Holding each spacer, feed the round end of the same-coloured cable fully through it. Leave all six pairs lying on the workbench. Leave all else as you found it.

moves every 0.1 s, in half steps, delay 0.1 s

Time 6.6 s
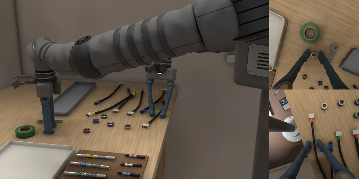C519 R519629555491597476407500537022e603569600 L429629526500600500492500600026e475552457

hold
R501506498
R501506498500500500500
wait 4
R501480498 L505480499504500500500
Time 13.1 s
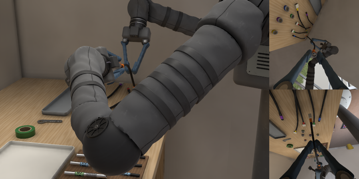C519 R495592566486581443597501478006e584562596 L486575527526524593473409531020e491572387

R496496491
R498498492
R496498491
R497496489
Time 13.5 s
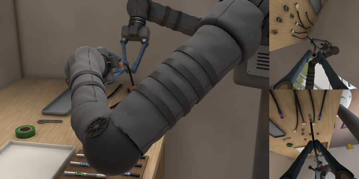C519 R494591564486581443598501478006e583562595 L486575527526524593473409531020e491572387

R498496487
R497496489
R498498492
hold
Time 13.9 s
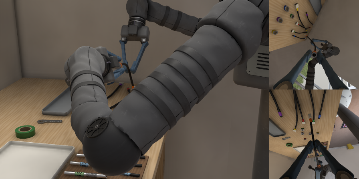C519 R494591563486581443597501478006e583563595 L486575527526524593473409531020e491572387

hold
hold
hold
R497496486
R493492470
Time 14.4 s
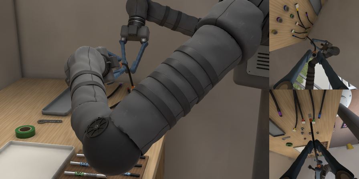C519 R494591562486581443597501478006e582563595 L486575527526524593473409531020e491572387

R490486454
R487484445
R485482440e475512476
R484480434
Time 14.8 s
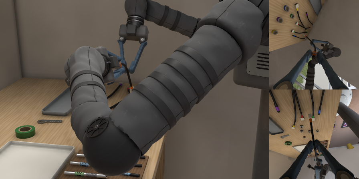C519 R492589556486581443597501478006e580563593 L486575527526524593473409531020e491572387

R485478432
R485476432 L500500500500500500538
R485478440 L501502503
R488482451
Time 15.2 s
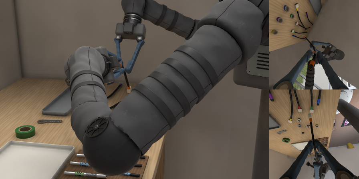C519 R490586546486581443597501478006e576565589 L486575527526524593473409531020e491572387

R492488467
hold
hold
hold
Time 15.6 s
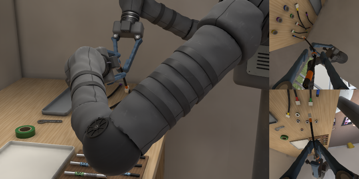C519 R488583539486581443598501478006e573565586 L486575528526524593473409531058e491572387

hold
hold
hold
hold
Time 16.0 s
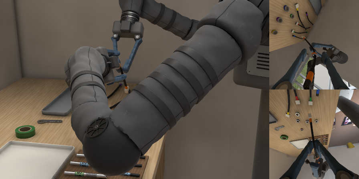C519 R488583539486581443597501478006e573565586 L486576528526524593473409531059e491572387

hold
R505504519 L494492475
R511510539 L489486449
R517518564 L483480424
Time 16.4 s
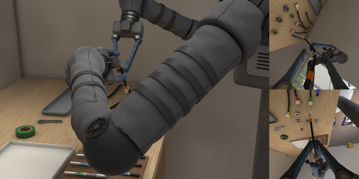C519 R488583540486581443598501478006e573565586 L486575527526524593473409531059e491572387

R528522578 L481480419499502502500
R557528572 L479496438488502504500
R591532558501502498500e591532539 L477516468475502506500
R618538541504504498500e615546534 L478538498463500510500
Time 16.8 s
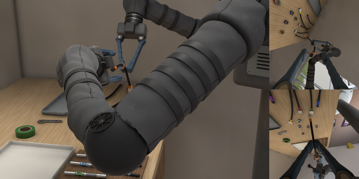C519 R493587550486581443597501478006e579564591 L483573515526526593474409533059e493565376

R627548530504504498500 L477552519455500513475
R610572520502504497500 L478558529452500513500
R583600513503504495500 L477560535450500514500
R552616506511504493500 L478562536450498514500
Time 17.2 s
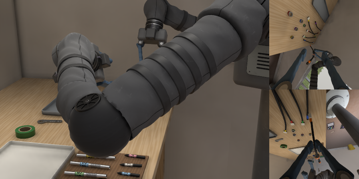C519 R511594556484582445597502475006e598572596 L480580517524547585479417552058e486559381

R531614503521504492500 L475562537448498516500
R516592500531502491500 L478560536448498516500
R507566497539500489500e485482510 L477558535450498517500
R501548498547500489500e466458521 L478558536450500517500
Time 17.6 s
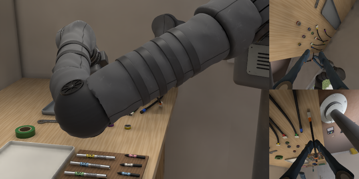C519 R518612557487587453596499473006e606578595 L476590522520570569485433573034e478558397

R499538497549500488500e453440528 L478558536450500517500
R501536498549500488500e442432526 L477560538448500516500
R500534500549500488500e432428520 L477562538448500516500
R500534500550500486500e423426512 L476566539448500516500
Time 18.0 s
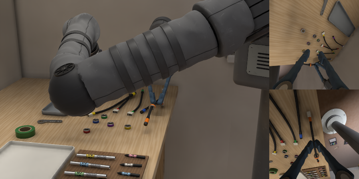C519 R518619556494597478596500473006e600570598 L473599528514587547489454588034e472556415

R498532499548500487500e413426501 L476570544451500515500
R501528498545500487500e412432491 L473574549451500515500
R500524500541500487500e417440483 L472576551453500516500
R500520500534500490500e430452481 L474570547458500515500
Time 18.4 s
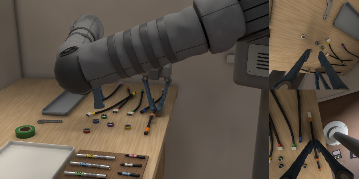C519 R518625556501600504596500473006e587559599 L469611535507597521492479598034e470553438

R500514500527500493500e441460481 L481560540469500512500
R500510500519500495500e455468485 L487540525480498509500
R500506500516500496512e466474486
R500506500e476480490 L497508505496500502500
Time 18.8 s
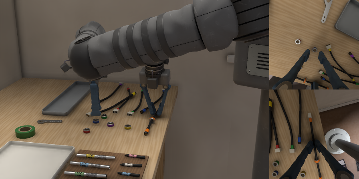C519 R518627556506598521596500473006e576552596 L465621542501600501493499600034e475552458

Re484484495
R500504500
hold
hold
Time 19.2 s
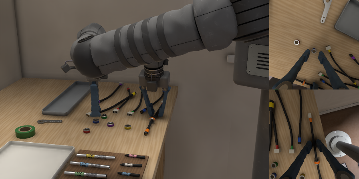C519 R518628556507597525596500473018e573549595 L465621542500600500493500600034e476552460

hold
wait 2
R500474500e491468506
R501450505500502500504e490438513
R502434532500504500500e505426526
